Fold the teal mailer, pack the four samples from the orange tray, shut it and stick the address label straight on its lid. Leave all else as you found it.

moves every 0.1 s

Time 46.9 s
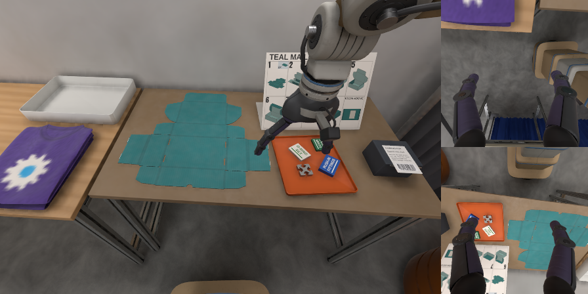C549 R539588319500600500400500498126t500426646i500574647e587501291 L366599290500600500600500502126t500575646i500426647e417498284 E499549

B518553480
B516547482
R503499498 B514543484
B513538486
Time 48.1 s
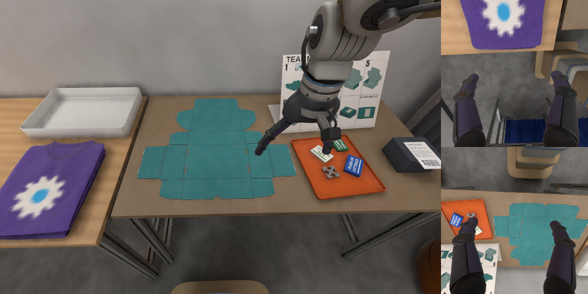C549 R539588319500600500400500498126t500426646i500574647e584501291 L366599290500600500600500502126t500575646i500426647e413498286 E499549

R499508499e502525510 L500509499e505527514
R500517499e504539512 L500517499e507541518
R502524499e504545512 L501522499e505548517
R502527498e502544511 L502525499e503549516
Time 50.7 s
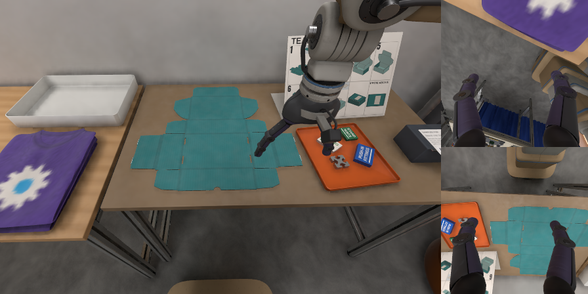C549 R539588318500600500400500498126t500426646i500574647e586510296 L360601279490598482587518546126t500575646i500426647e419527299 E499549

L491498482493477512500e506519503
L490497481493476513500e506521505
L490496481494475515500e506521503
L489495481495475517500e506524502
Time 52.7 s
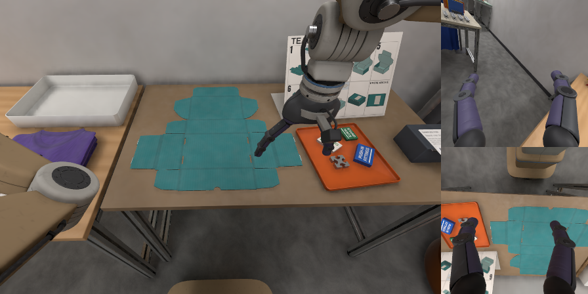C549 R539588318500600500400500498126t500426646i500574647e586510296 L340580256434522429429452552126t500575646i500426647e433584288 E499549

L501478516506508543500e508537467
L501463530481516531500e501542457
L506457542454514512500e493538456
L513461547440505501500e488529460
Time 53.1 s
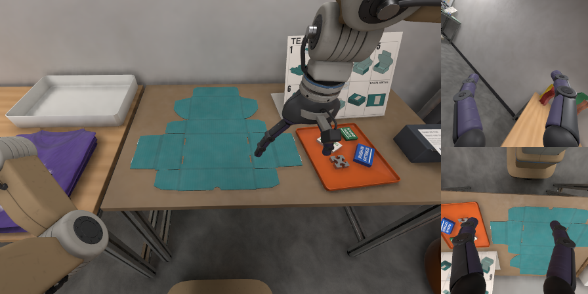C549 R539588318500600500400500498126t500426646i500574647e586510296 L340566268420476445464444575126t500575646i500426647e434600271 E499549

L520471547437498500500
L527480549437493503500
L535489555437491507500
L543498570440495513500
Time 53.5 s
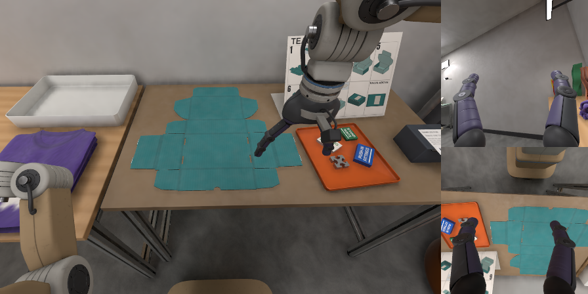C549 R539588318500600500400500498126t500426646i500574647e586510296 L351557291424438480458522588126t500575646i500426647e429609255 E499549

L551504599446512518500e483509471
L557506621458532516500e483503487
R501499499 L566505624470545511500e483498502
L581505617476552507500e482494513
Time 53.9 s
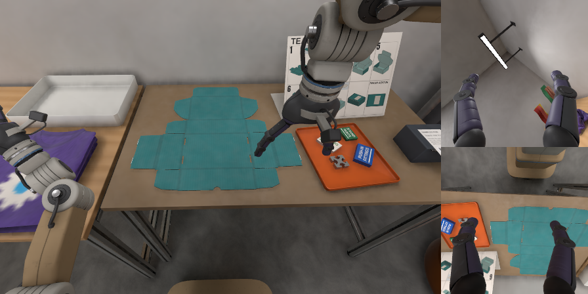C549 R539588318500600500400500498126t500426646i500574647e586511296 L376559339446429545479563574126t500575646i500426647e423611250 E499549

L602505604479555505500e482490521
L630503595478562503500
L649504578475565502500
L652513555469563504500e479467550
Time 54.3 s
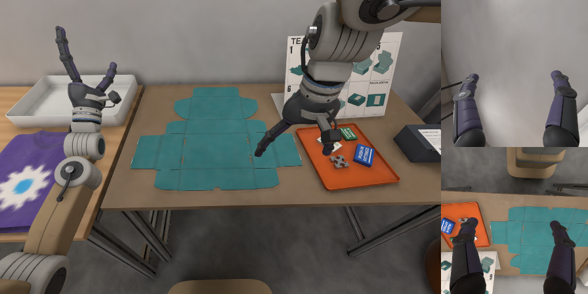C549 R539588318500600500400500498126t500426646i500574647e586511296 L428563380507448585531582547126t500574646i500426647e418605263 E499549

L635530530463555509500e477460551
L601548509458542515500e477455546
L567559495456530521500e480451543
L535558486462520528500e483448539
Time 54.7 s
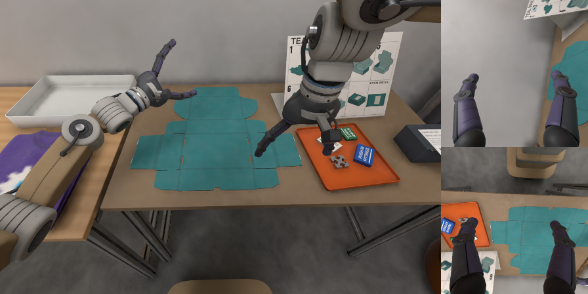C549 R539588318500600500400500498126t500426646i500574647e586510295 L473580387562495579530594482126t500574646i500426647e411589280 E499549

L515546483475515534500e489448534
L508527484490514536500e495451529
L508512486502515534500e500456524
L505507488507516531500e503461519
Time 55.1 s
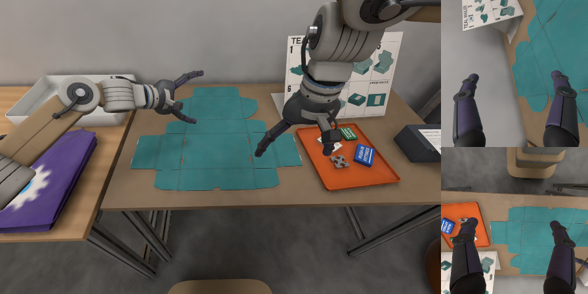C549 R539588318500600500400500498126t500426646i500574647e586510295 L482600379565548559475586456126t500574646i500426647e407571291 E499549

L499507490508516531500e504462516
L491509492507514529500e504465513
L484508495507512528500e504467511
L478506497506510526500e503470508
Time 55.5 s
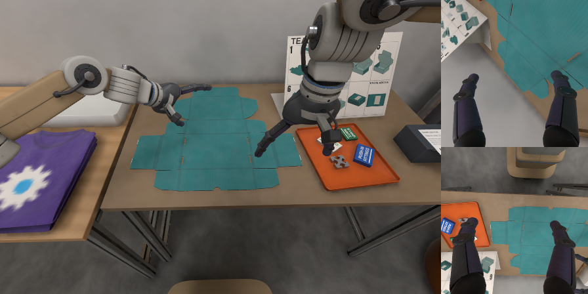C549 R539588318500600500400500498126t500426646i500574647e586510295 L478605376552567553434571475126t500574646i500426647e407558296 E499549

L473505498505509525500e503473506
L470503500505508524500e503473505
L467501502504507523500e504474504
L466500502503505521500e504479503
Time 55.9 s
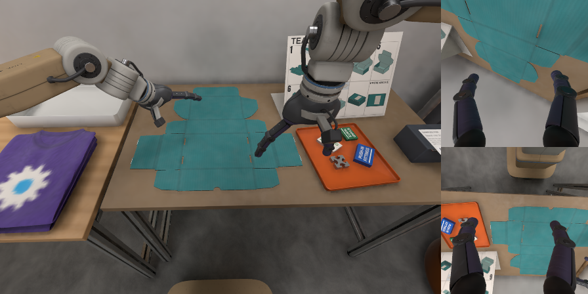C549 R539588318500600500400500498126t500426646i500574647e586510295 L465607377533578554411544490126t500574646i500426647e407546297 E499549

L467497502503504519500e502480501
L467496502503503517500e502480501
L468494503502502516500e503482502
L470494502502501514500e503486501
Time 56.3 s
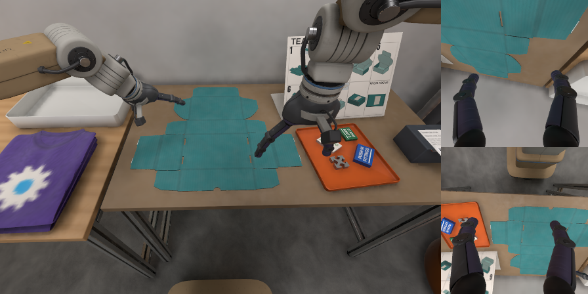C549 R539588318500600500400500498126t500426646i500574647e586511295 L450606379515582556402521496126t500574646i500426647e406538297 E499549

L474493501501501512500e503489500
L476493501501501511500e504490501
L481494500501501509500e504491501
L485493500501500507500
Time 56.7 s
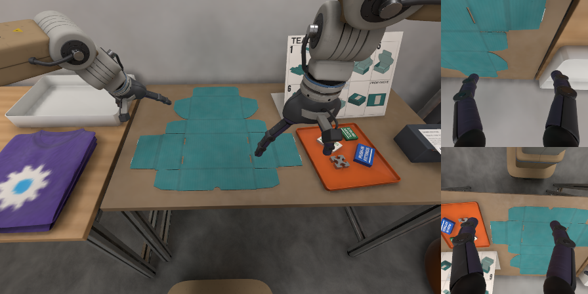C549 R539588318500600500400500498126t500426646i500574647e586510295 L440604380503582557400506498126t500574646i500426647e406533297 E499549

L488495499500500505500
L493497499500500503500
L497498499500500502500
hold
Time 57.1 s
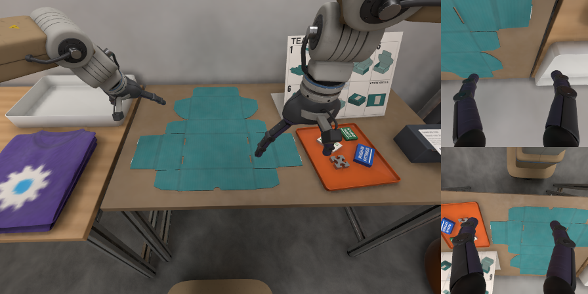C549 R539588318500600500400500498126t500426646i500574647e586510295 L436603380499582557400500498126t500574646i500426647e406532297 E499549

hold
L500498498
hold
R502501504502500500500t500505500i500495500 L500501499t500495500i500505500
R505503515505500500500e499494497 L500505500
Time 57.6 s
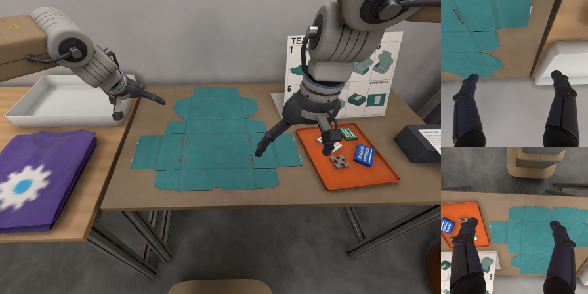C549 R539588319500600501400500498126t500427646i500573647e586511295 L436603380499582557400500498126t500573646i500427647e406532297 E499549

R508505524508500500500t500508501i500495501e499489495 L500508500t500492501i500504501
R509506528510500500500t500508502i500488503e499489495 L501508500t500488503i500518504
R510506529510500501500t500502500i500496500e500495497 L501508500t500492500i500510500
R510506530510500501500t500508499i500491499e502502500 L500509500t500493499i500508499
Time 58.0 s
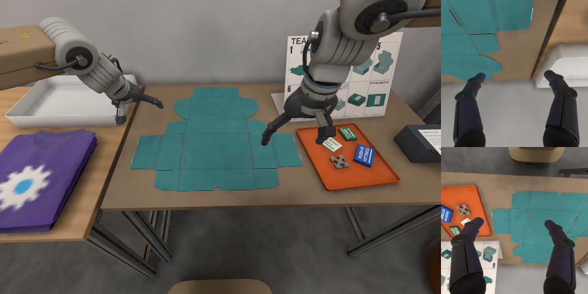C549 R542591329500599511400501498112t500435648i500564649e586507293 L436607381499582557400500498108t500563648i500438649e407535297 E499549

R509506530510500501500i500494498e503507503 L500508500t500496498i500503497
R509507529511500500500t500508499i500492499e503509504 L500508501t500495499i500505499
R510507529511500500500t500507499i500490499e503510504 L500509500t500494499i500510499
R509507529511500500500t500507500i500489500e503510504 L500509500t500492500i500504500
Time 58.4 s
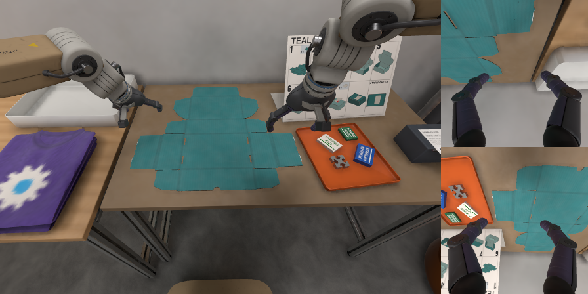C549 R547594344500596526400500498093t500444646i500554647e588509294 L436611381499582557400500498091t500555646i500447647e408537298 E499549

R509507529510500501500t500507500i500489500 L500508500501500500500t500492500i500511500
R509507529510500501500t500507500i500488500 L500508500t500493500i500505500
R510507529511500500500t500507500i500488500 L500508500t500494500i500512500
R510507530511500500500t500507500i500488500 L501508500t500494500i500510500
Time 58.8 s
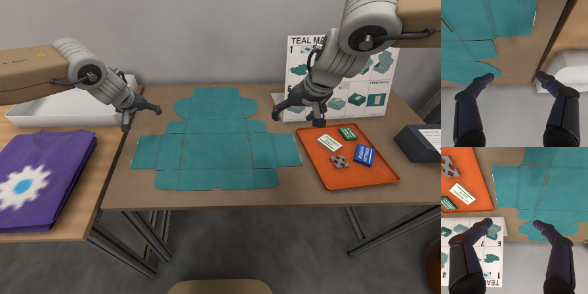C549 R551598358499592540400500498070t500453646i500540647e589514296 L436616382499582557400500498073t500546646i500456647e408540298 E499549

R509508529510500500500t500507500i500488500 L501509500t500493500i500512500
R508511530510500501500t500507500i500488500 L500509500t500493500i500510500
R507516529509500501500t500511500i500488500 L500508500t500489500i500512500
R507522529509500500500t500512500i500487500 L500508500t500488500i500505500
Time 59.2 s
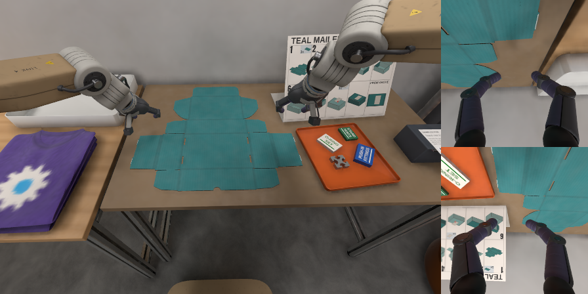C549 R554603371499586551400500498047t500462646i500526647e590520298 L436620383499582557400500498051t500537646i500469647e409543298 E499549

R505529528507500500500t500512500i500487500 L500509500t500488500i500512500
R503535525505500500500t500512500i500494500 L500509500t500488500i500506500
R501537521t500505500i500494500e486541509 L500509500t500488500i500513500
R499535516t500505500i500494500e487541506 L499508500t500489500i500506500e506506500
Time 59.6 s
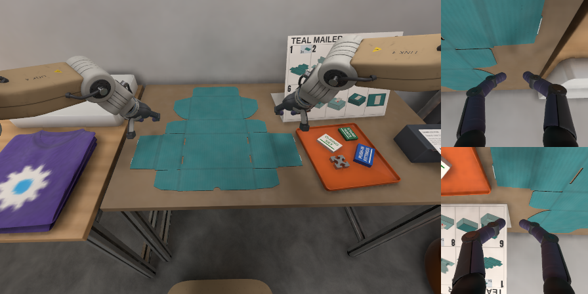C549 R556617383499582557400500498022t500477646i500516647e585534302 L436625384499582557400500498026t500521646i500479647e411546299 E499549

R499531511t500505500e486535503 L500508500t500495500i500506500
R499526508i500494500e484528502 L500508500t500495500i500506500
R499517505t500505500i500494500e485518501 L500506499t500495500i500506500
R500508501t500505500i500494500 Lt500495500i500506500
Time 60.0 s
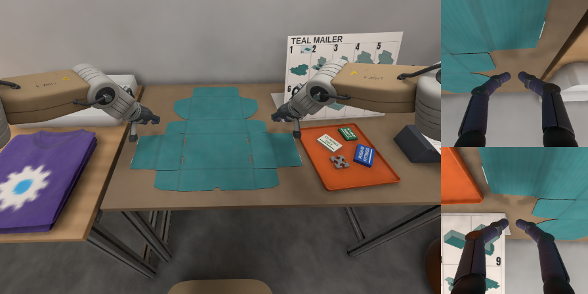C549 R556628387499582557400500498010t500482646i500509647e580545303 L436629384499582557400500498010t500513646i500487647e413548299 E499549

Rt500505500 Lt500494500i500506500
R500498498t500505500i500497499 Lt500495500i500506500
Rt500505500 Lt500495500i500506500
Rt500505500 Lt500495498i500509497
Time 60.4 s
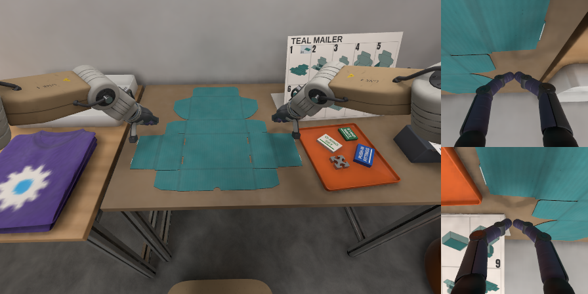C549 R555629387499582557400500498000t500488646i500504647e580545303 L436629384499582558400500498000t500507646i500493648e413548299 E499549

Rt500505500 Lt500486493i500521489
R500497497t500506500 L500497497t500478487i500532479
Rt500504498i500494498 Lt500473483i500538472
Rt500512494i500482491
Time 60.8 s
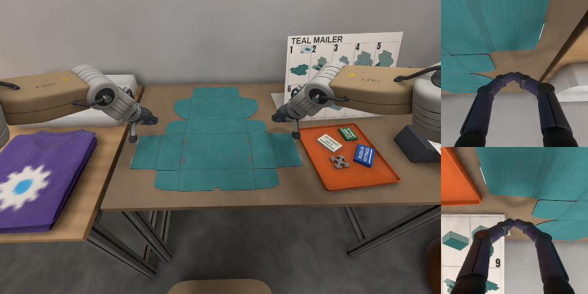C549 R555629387499582557400500498000t500492647i500506647e580545303 L436628384499582558400500498000t500505645i500495646e412548299 E499549

Rt500520488i500469481 L500498498
Rt500526483i500463472
R500500497t500526484 L500499498
R501508496 L501508498
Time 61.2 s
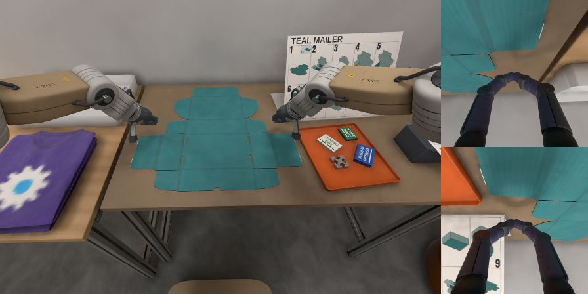C549 R555629387499582557400500498000t500494645i500503646e580545303 L436628384499582558400500498000t500504645i500495647e412548299 E499549

R502518495 L501518497
R501521495 L501521496
R501518494 L500519494
R500511489 L500511490
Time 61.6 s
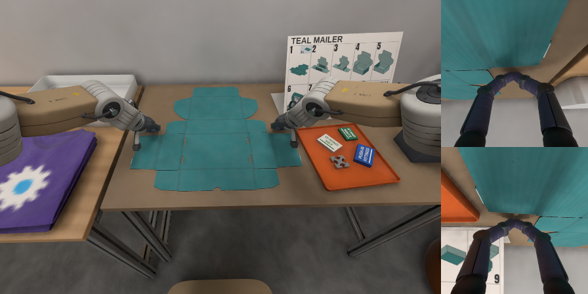C549 R556638385499582557400500498000t500494645i500503646e580551303 L436638383499582557400500498000t500504645i500495646e414553298 E499549

R501504485 L500504485
R501501481 L500500481
R501501478 L501500478
R500501474 L500501474
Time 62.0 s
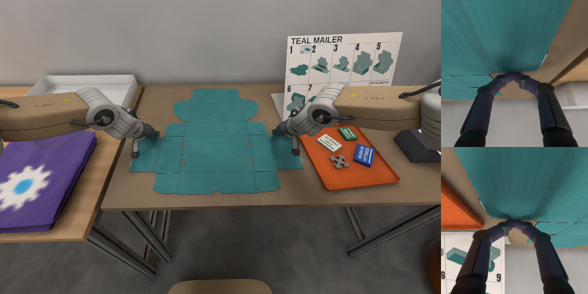C549 R556638378499581558400500498000t500494645i500503646e586549302 L436638376499581558400500498000t500504645i500495646e408553297 E499549

R501501471i500464473e515494497 L500500471
R501501467e516494496 L500500467
R501501463e518495495 L501501464
R501501461e516497495 L501501461
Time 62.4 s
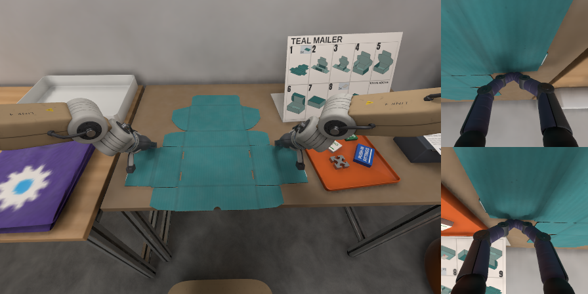C549 R556638365499581558400500498000t500494645i500503646e594546300 L436638363499581558400500498000t500504645i500495646e399551294 E499549

R501501461e514499495 L501501461
R501501461e513497496 L500501461
R501501462 L500501462
R501501465 L500501465
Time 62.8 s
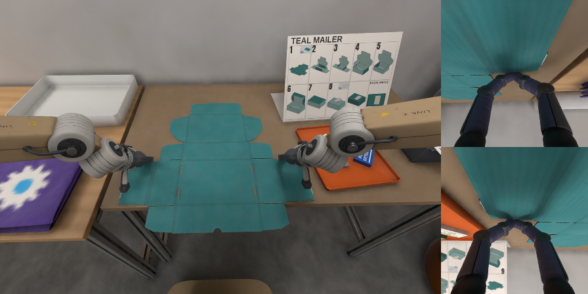C549 R556638350499581558400500498000t500494645i500503646e599545298 L437638347499581558400500498000t500504645i500495646e392551291 E499549

R501501468 L500501468e493500496
R501501473 L500501473e496499498
R501501477 L500501477
R501501481 L500501481
